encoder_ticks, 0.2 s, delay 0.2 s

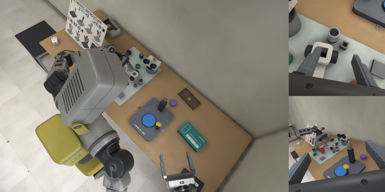R joints 122 140 -113 122 -29 73 -77, 253 -348 360, 55 83 -7, 83 -56 -1, 110. L joints 28 53 -37 85 -82 61 -66, 478 245 101, 23 -66 -72, -95 -32 0, 62. Torso joints 454. Base. Camera 45 -296 1170, 33 28 -90, 75 -65 7
3431,3645,759,3435,1720,2877,1171,110,2368,2649,1623,3019,1112,2746,1299,62,454,0,0,2048

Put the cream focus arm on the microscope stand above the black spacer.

3431,3645,759,3435,1720,2877,1171,110,2403,2614,1639,2838,1166,2812,1136,62,454,0,0,2048
